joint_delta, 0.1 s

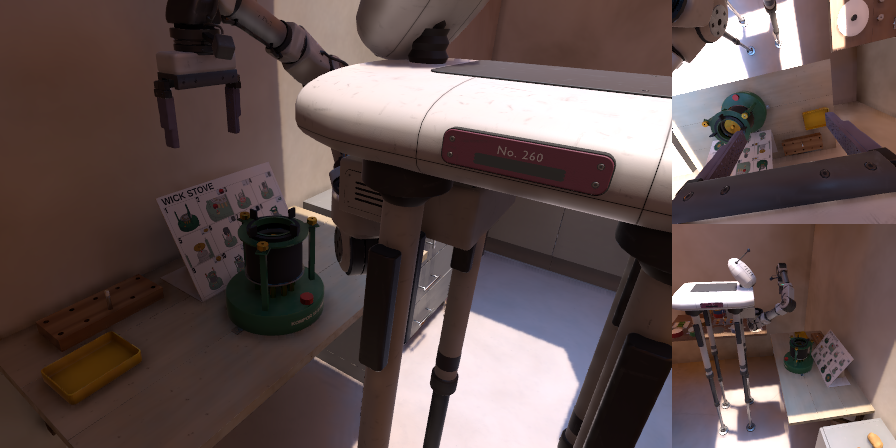R joints 43 124 -42 107 -38 115 -88, 475 138 543, 0 0 -100, 0 100 0, 110. Torso joints 686. Base. Camera -98 585 725, 52 -74 -44, -81 -59 3

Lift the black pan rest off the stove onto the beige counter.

R533476500523488499474460 T501 B500500500
